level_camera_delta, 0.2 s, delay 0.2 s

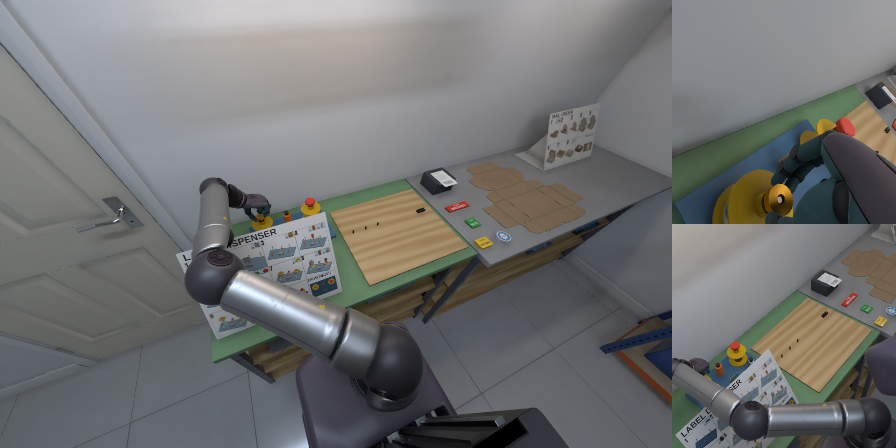R -299 641 614, -1 100 0, 65 1 76, 22, tips 14 27 124, 24 64 125, 7 65 125, -10 43 56, -22 41 51. Base. Camera 763, 0 75 67, 100 0 0

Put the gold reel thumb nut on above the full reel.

R499500499501540499501t500498500i500501500m500501500r500500500l501499501 B500500500
